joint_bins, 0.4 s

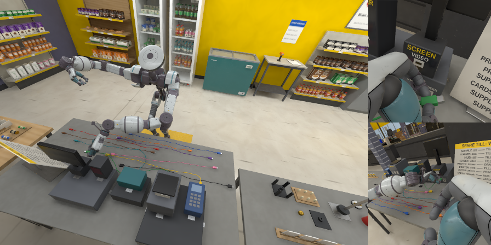R joints 132 109 -75 107 145 -80 5, 445 -520 344, -20 74 -65, 96 26 0, 8, tips 24 38 133, 26 78 136, 9 55 93. L joints 109 10 -77 78 24 -65 122, 957 -213 80, 37 -60 -71, -85 -53 1, 2, tips 25 -41 132, 27 -73 134, 9 -55 79. Torso joints 291. Base. Camera 1443 535 1013, -74 -10 -67, -20 98 9

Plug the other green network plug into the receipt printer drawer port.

128 128 128 128 128 128 128 17 128 128 128 128 128 128 128 128 128 129 156 134 165 129 90 143 0 129 121 124 129 134 124 128 128 128 129 128 128 128
